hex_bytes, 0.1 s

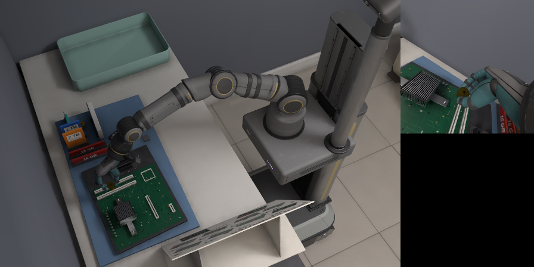R -312 1280 716, 9 97 -22, -94 1 -33, 17, tips 12 23 104, 20 54 105, 5 53 105. Base. Camera 1398, -2 81 58, 100 2 0

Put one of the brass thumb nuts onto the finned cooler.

8187F386C83C800714F74800800800800800800800800800800800800
